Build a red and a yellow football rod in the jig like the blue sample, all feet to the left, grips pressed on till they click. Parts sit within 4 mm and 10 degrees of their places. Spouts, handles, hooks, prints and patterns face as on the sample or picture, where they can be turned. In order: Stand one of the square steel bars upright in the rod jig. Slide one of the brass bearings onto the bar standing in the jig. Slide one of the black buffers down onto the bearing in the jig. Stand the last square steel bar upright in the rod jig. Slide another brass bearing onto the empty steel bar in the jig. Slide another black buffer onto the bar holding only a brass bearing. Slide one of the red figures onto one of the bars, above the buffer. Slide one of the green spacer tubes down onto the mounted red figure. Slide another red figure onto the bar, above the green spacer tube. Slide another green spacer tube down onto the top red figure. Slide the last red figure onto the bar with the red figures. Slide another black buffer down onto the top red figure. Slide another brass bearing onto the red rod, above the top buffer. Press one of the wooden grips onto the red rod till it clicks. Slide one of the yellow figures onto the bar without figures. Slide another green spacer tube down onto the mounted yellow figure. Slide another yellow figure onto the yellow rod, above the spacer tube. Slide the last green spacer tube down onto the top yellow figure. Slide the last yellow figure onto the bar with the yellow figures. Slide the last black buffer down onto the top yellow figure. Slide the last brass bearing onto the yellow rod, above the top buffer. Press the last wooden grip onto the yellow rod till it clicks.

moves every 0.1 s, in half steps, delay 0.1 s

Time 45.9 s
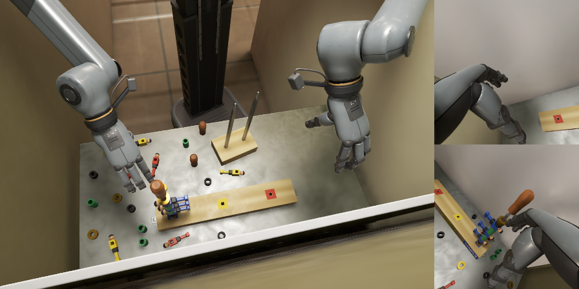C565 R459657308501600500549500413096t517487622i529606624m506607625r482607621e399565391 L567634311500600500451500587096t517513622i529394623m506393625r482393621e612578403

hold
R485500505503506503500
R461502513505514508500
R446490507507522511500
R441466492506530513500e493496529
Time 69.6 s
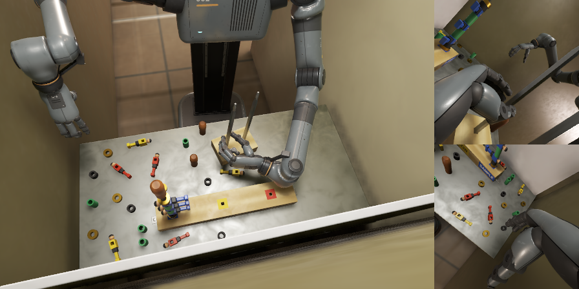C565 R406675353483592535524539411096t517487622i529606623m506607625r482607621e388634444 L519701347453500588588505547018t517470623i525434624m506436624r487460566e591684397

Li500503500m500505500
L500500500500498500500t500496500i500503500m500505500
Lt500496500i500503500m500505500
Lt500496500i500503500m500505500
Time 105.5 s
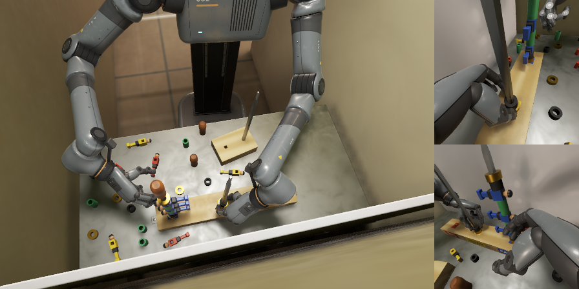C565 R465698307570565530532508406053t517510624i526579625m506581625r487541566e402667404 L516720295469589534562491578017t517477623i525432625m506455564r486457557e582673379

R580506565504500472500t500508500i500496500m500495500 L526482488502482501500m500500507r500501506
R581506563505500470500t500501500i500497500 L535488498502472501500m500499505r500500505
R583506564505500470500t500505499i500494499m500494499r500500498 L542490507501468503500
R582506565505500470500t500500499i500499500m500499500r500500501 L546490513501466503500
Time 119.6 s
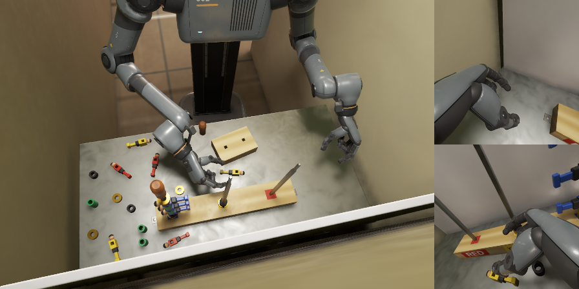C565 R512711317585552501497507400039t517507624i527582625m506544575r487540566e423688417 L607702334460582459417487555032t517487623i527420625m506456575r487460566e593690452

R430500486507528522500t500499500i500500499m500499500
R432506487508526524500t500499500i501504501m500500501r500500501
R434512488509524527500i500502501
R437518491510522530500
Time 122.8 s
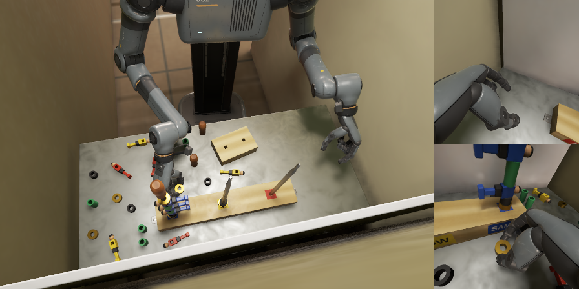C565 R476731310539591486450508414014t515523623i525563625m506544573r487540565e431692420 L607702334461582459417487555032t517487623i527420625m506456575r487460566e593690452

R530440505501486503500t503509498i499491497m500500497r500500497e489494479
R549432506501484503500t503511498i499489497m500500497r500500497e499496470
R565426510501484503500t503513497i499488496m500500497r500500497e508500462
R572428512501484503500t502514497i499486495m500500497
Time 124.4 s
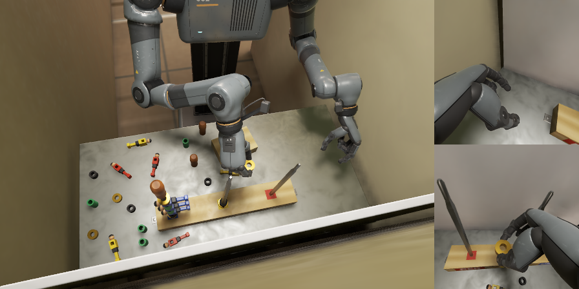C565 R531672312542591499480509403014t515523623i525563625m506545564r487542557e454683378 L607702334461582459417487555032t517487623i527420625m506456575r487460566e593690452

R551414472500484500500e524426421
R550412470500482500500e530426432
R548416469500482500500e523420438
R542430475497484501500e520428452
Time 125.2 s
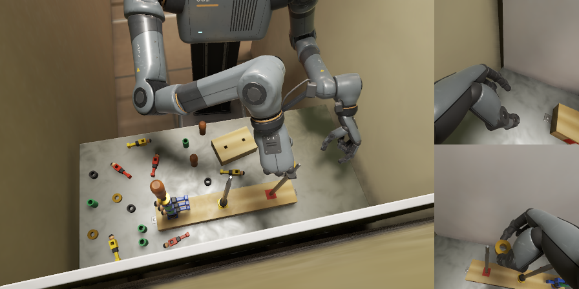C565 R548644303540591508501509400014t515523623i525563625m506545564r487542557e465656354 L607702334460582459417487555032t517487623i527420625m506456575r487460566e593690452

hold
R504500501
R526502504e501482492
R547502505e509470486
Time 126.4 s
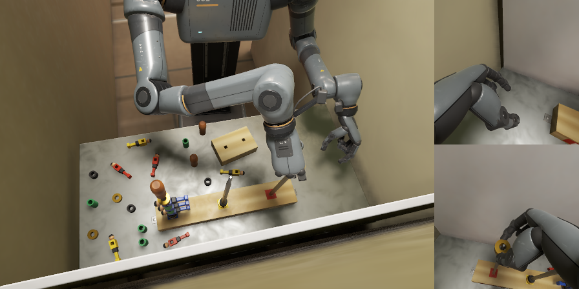C565 R556652304540591508501509400014t517523624i525563625m506545564r486543556e466655354 L607702334460582459417487555032t517487623i527420625m506456575r487460566e593690452

R498592499
R498602499e476540525
R500608500t503511497i499489496e477538526
R500608500t503507499i499493498e481538527
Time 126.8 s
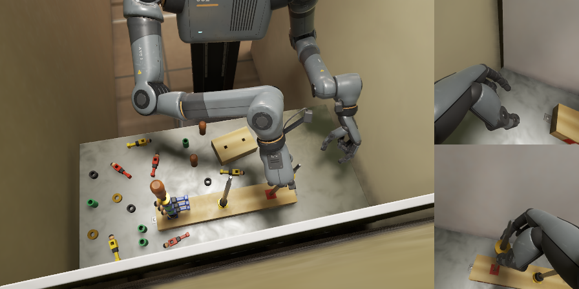C565 R556673303540591508500509400014t516524624i525563625m506545564r486543556e462664359 L607702334461582459417487555032t517487623i527420625m506456575r487460566e593690452

R500606500t503508499i499492498e487536529
R498608499t502508499i499493498r500500501e489534530
R499608502i499491497e491530529
R499606502t501510498i499490497e496528526
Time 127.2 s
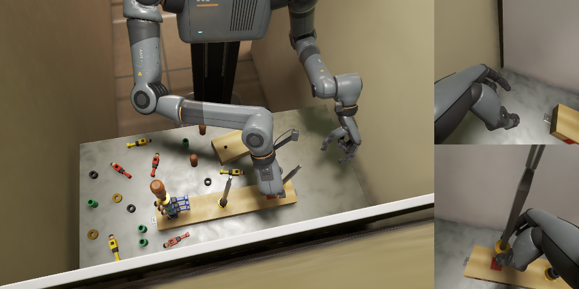C565 R556696303540591508500509400015t517523624i525564625m506545564r486543557e459671365 L607702334461582459417487555032t517487623i527420625m506456575r487460566e593690452

R500606500t502512497i499488496e501526526
R500602500t502514497i499487496r500500499e504522523
R499572502t503515496i499486495
R497540501t503517496i499484495
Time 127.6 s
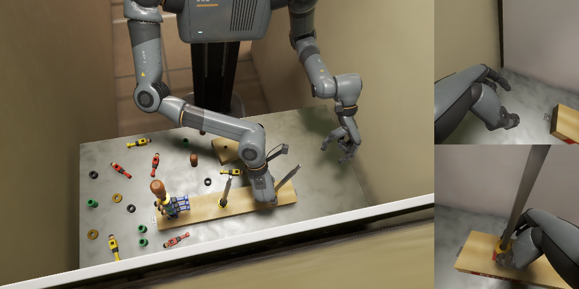C565 R556718303540591509500509400014t516523624i525563625m506545564r486543557e459677370 L607702334461582459417487555032t517487623i527420625m506456575r487460566e593690452

R500516500
Rt502511498i499489497
Rt502507499i499493498
Rr500500501
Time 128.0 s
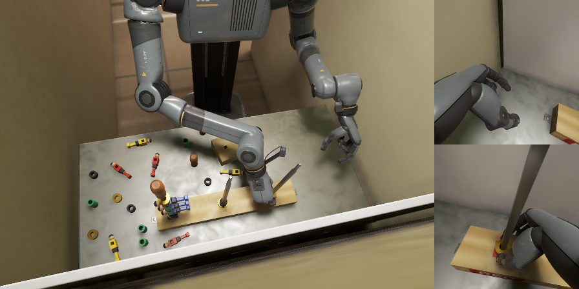C565 R556722303540591508500509400014t516523623i525564625m506545564r486543556e459678372 L607702334461582459417487555032t517487623i527420625m506456575r487460566e593690452

hold
R500500500t501506499i499494498
Rt500502500i500498500r500500499
R500502500t500499500i500501500r500500499
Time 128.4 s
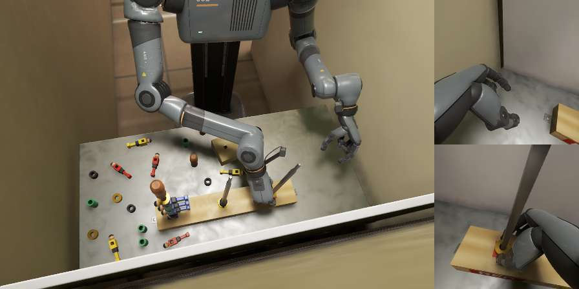C565 R556722303540591508500509400015t516522624i525564625m506545564r486543557e459678372 L607702334461582459417487555032t517487623i527420625m506456575r487460566e593690452

Rt500499500
Rt500498500i500502500
R498500499t500498500i500503500
R496498499t501495500i501508500m500500502r500499502
R488492498t501491499i502516499m500499505r500499505
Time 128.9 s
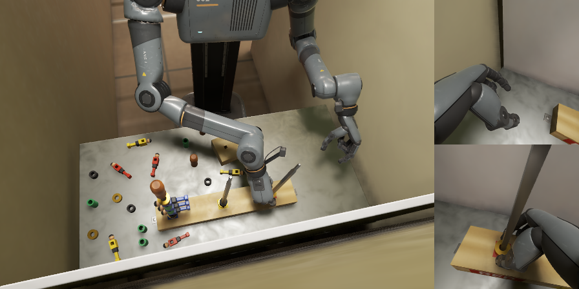C565 R556722303540591508500509400019t516520624i525565625m506545564r486543556e459678372 L607702334461582459417487555032t517487623i527420625m506456575r487460566e593690452

R477482500t500492500m500500506r500500506
R454476508501506498500t500496500i501508500m500500506r500499505
R432474521500514496500t500500501m500500506r500499505
R417480537500520494500t500501500r500499504e426520543
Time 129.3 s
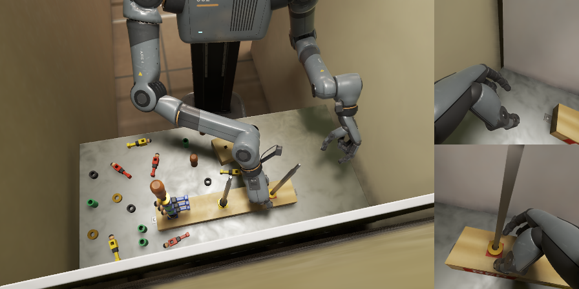C565 R551719303541591508499509400034t517512624i527580625m506544570r487542562e454679373 L607702334460582459417487555032t517487623i527420625m506456575r487460566e593690452

R411488549500520494500t500501500i500499500m500500503r500499503
R405498552501516487500r500499502
R403506547501512481500m500500501
R397516534502508477500
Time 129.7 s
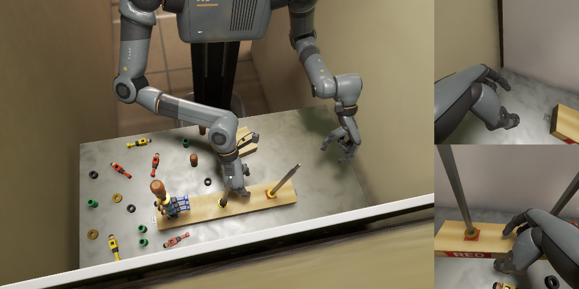C565 R532716312547588501486509401033t517513624i527580625m506544574r487540566e437683385 L607702334460582459417487555032t517487623i527420625m506456575r487460566e593690452

R395522522502502477500e404482577
R395526511501498481500e410468562
R398526504501498487500e423462552 L500500500
R418530501499498491500e448470540
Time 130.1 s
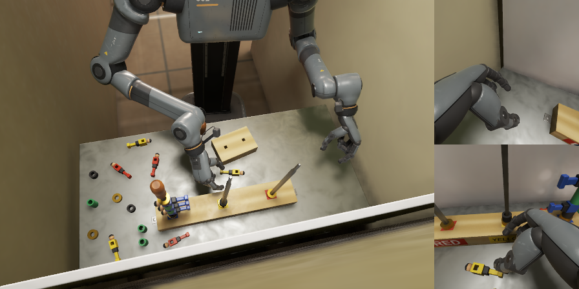C565 R510719317560580501485512402032t517513624i527580625m506544575r487540567e417680401 L607702334460582459417487555032t517487623i527420625m506456575r487460566e593690452

R444532500498500493500e470482527
R472522500e488492515
Re497498503
R500500500
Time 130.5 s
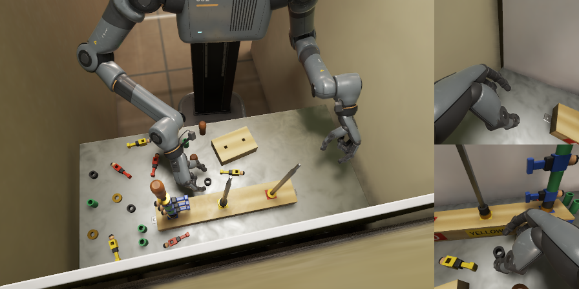C565 R498725317565576500486513402032t517513624i527580625m506544575r487540567e409676408 L607702334461582459417487555032t517487623i527420625m506456575r487460566e593690452

hold
R502502501t500502500i500497500
R510516502t500504500i499495500
R519530501t500505500
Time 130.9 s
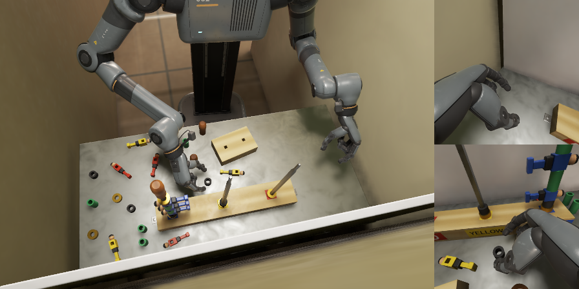C565 R498725317564576500486512402031t517514624i526578625m506544575r487540567e409676408 L607702334461582459417487555032t517487623i527420625m506456575r487460566e593690452

R517534500t500504500i499495500
R513530501t500504500i499495500
R506522502501500498500t500504500i499495500
R502516501t500504500i499495500
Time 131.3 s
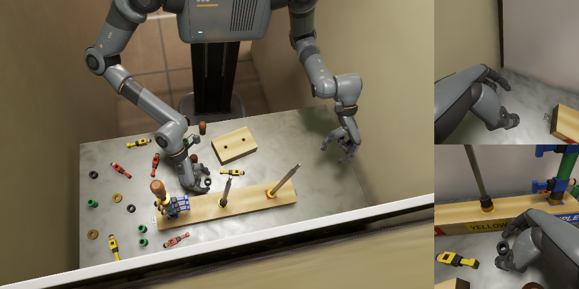C565 R501732318565576500486513402023t517519624i526572625m506544575r487540567e413680408 L607702334461582459417487555032t517487623i527420625m506456575r487460566e593690452

R500510500t500505500i499495500
Rt500505500i499495500
Rt500505500i499495500
R500500500t500505500i499495500
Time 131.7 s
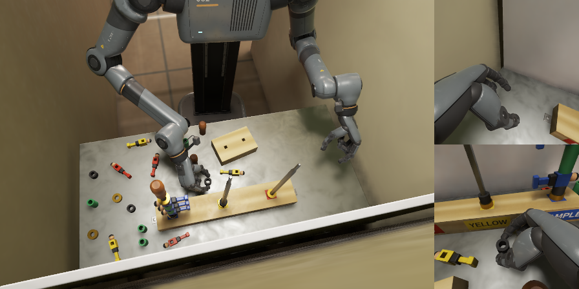C565 R501734318565576501486513402015t517524624i525566625m506544575r487540567e414681408 L607702334461582459417487555032t517487623i527420625m506456575r487460566e593690452

Rt500505500i499494500
Rt501504499i500496499
Rt501510497i499490496m500500497r500501498
R500496500t502516495i499485494r500500497
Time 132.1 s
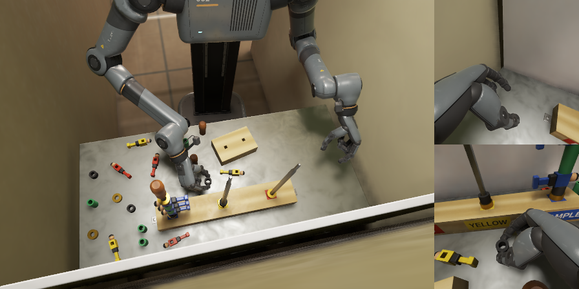C565 R501734318565576501486513402012t517525624i525563625m506544575r487540566e414681408 L607702334461582459417487555032t517487623i527420625m506456575r487460566e593690452

R500488500m500500497
R500476500t502517496i499485495m500500497r500500497
R500464500m500500497r500500497
R509448499501498503500t503516496m500500497
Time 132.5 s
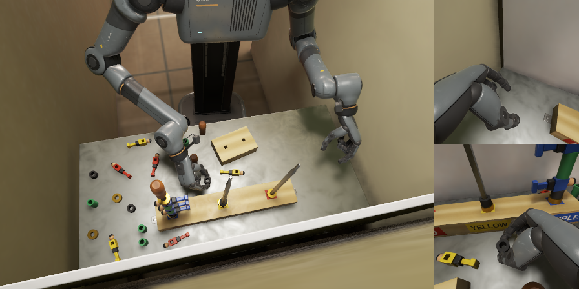C565 R501730318565576501486513402010t516527623i525562625m506544571r487540563e413680408 L607702334461582459417487555032t517487623i527420625m506456575r487460566e593690452

R518436498m500500497r500500497
R533426498500498504500
R546418498m500500497r500501497e509494459
R553414496499502504500e518498451
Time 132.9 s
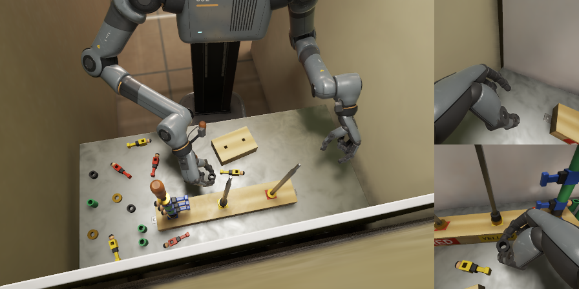C565 R506716317563578502486513402010t515527623i525562625m506544567r487540560e412678404 L607702334461582459417487555032t517487623i527420625m506456575r487460566e593690452

R555416497m500500497r500501498
R554414499502502501500
R552414498
R550414498501502498500m500501499r500501499
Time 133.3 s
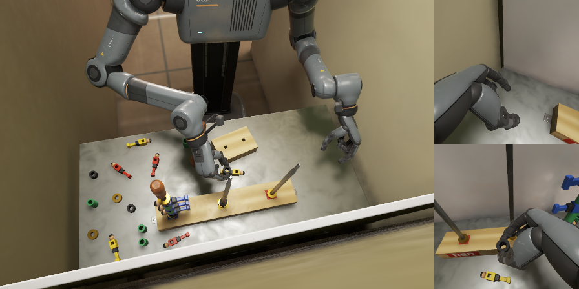C565 R518698317562578501485513402010t515527623i525562625m506544564r487542557e418678394 L607702334461582459417487555032t517487623i527420625m506456575r487460566e593690452

R549414495e538490444
R546412492499498497500e538484440
R545412487e541480438
R544414485500496496500e545476438
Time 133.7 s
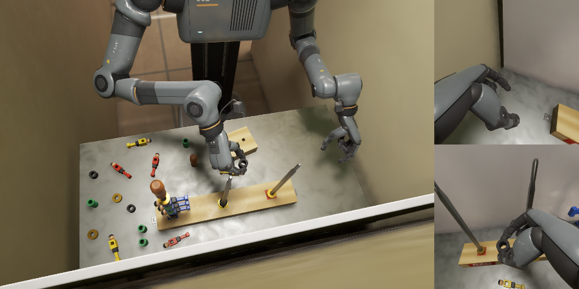C565 R528679316563577501485513402010t515527623i525562625m506545563r486542557e426676382 L607702334461582459417487555032t517487623i527420625m506456575r487460566e593690452

R543414478500494496500
R541416471501492498500
R543416467500490500500
R543418461500486500500
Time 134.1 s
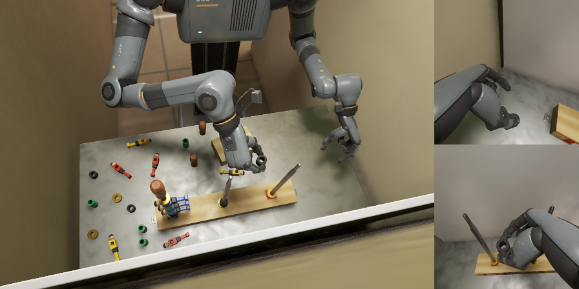C565 R537661311565576504490514401010t515527623i525562625m506545563r486542557e436670368 L607702334461582459417487555032t517487623i527420625m506456575r487460566e593690452

R542422458500484500500t505516496
R539438466498486499500
R535456475498488499500
R520476486500492500500
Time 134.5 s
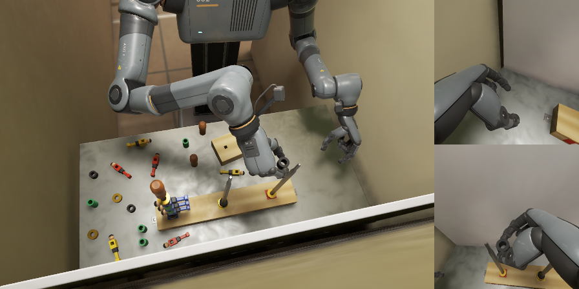C565 R546646304564576511501513401010t517527624i525563625m506545563r486542557e447659357 L607702334461582459417487555032t517487623i527420625m506456575r487460566e593690452

hold
hold
hold
R500502500
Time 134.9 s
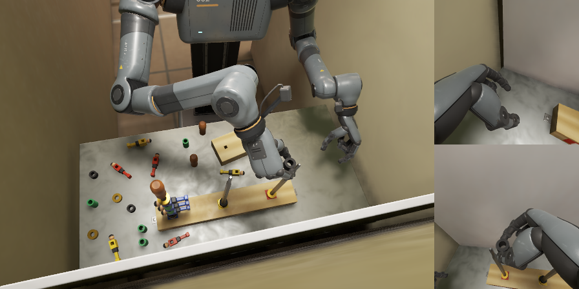C565 R548644303563576513503514401010t517527624i525563625m506545563r486542557e449657355 L607702334461582459417487555032t517487623i527420625m506456575r487460566e593690452

hold
R501502498
hold
hold
